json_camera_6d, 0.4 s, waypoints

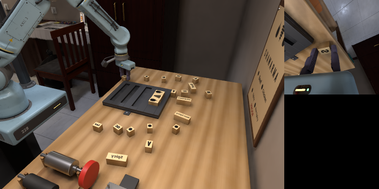R -100 -100 948, 1 85 53, -72 -37 59, 37. Base. Camera 449, -1 -84 -54
{"arm": {"position": [-0.100, -0.100, 0.948], "rotation": [-0.696, 0.388, -0.605, -0.718, -0.366, 0.592], "gripper": 0.037}, "base": [0.000, 0.000, 0.000]}

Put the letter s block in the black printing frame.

{"arm": {"position": [-0.100, -0.100, 0.949], "rotation": [-0.695, 0.389, -0.604, -0.718, -0.366, 0.592], "gripper": 0.019}, "base": [0.000, 0.000, 0.000]}
